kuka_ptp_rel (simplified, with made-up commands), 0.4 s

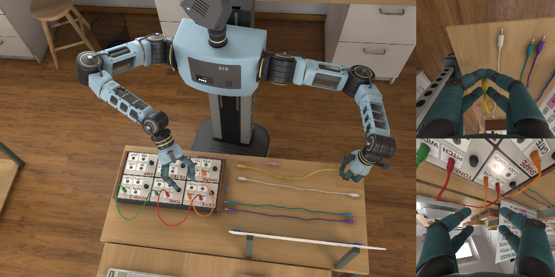R joints 116 41 -111 117 74 -40 -44, 521 -13 171, 54 49 -69, -67 74 1, 47, tips 19 -32 131, 19 31 131, -19 32 131, -19 -30 131. L joints 129 106 -114 96 -86 105 -2, 333 532 101, 3 -21 -98, 100 5 2, 0, tips 18 5 131, 19 -6 131, -19 -11 130, -19 8 130. Torso joints 647. Base. Camera 965 296 1383, -45 -19 -87, -26 96 -8

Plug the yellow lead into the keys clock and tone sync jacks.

R: PTP_REL {A1 4.52, A2 -1.44, A3 6.47, A4 -0.42, A5 13.34, A6 -4.70, A7 -8.92}
R: GRIP(47.3)
R: SET_middle({middle_x 0.0, middle_y -1.2, middle_z 0.0})
L: PTP_REL {A1 2.23, A2 -2.38, A3 5.69, A4 7.29, A5 12.82, A6 3.77, A7 15.04}
L: GRIP(0.3)
